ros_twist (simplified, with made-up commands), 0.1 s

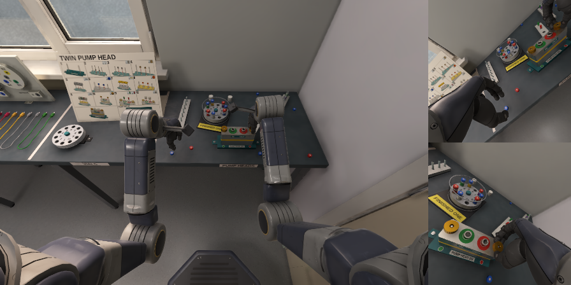R 601 -153 101, 0 0 -100, 99 -16 0, 16, tips 10 31 123, 24 60 125, 7 64 126, -10 43 56, -22 42 51. L 503 142 132, -1 1 -100, -99 13 1, 31, tips 15 -24 124, 24 -70 125, 6 -70 125, -10 -40 66, -22 -39 59. Base. Head 0 52. Camera 110 2 636, 61 0 -79, 0 -100 0

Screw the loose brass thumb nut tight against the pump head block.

right_twist: {linear: {x: -0.009, y: -0.001, z: 0.001}, angular: {x: -0.02, y: 0.00, z: -0.42}}
right_gripper: {position: 0.001}
right_thumb: {thumb_x: 0.014, thumb_y: 0.001, thumb_z: 0.000}
right_index: {index_x: 0.000, index_y: 0.000, index_z: 0.000}
right_middle: {middle_x: 0.000, middle_y: 0.000, middle_z: 0.000}
right_ring: {ring_x: 0.000, ring_y: 0.000, ring_z: 0.000}
right_little: {little_x: 0.000, little_y: 0.000, little_z: 0.000}
left_twist: {linear: {x: 0.000, y: 0.000, z: 0.000}, angular: {x: 0.00, y: 0.00, z: 0.00}}
left_gripper: {position: 0.031}
left_thumb: {thumb_x: 0.000, thumb_y: 0.000, thumb_z: 0.000}
left_index: {index_x: 0.000, index_y: 0.000, index_z: 0.000}
left_middle: {middle_x: 0.000, middle_y: 0.000, middle_z: 0.000}
left_ring: {ring_x: 0.000, ring_y: 0.000, ring_z: 0.000}
left_little: {little_x: 0.000, little_y: 0.000, little_z: 0.000}
cmd_vel: {linear: {x: 0.000, y: 0.000}, angular: {z: 0.00}}
head: {pan: 0.00, tilt: 0.00}
